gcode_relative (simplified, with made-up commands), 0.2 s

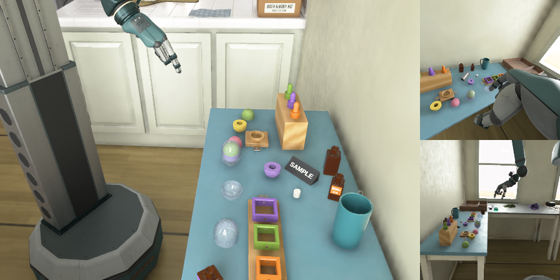R 464 74 281, 17 39 -91, 92 -40 0, 45, tips 15 6 124, 15 88 126, 6 44 74. Camera 1026 -543 617, -48 67 -57, 82 57 -2

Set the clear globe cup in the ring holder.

G91 G1 X28.8 Y-15.0 Z2.2 A4.0 B-1.9 C-6.7 S44.7
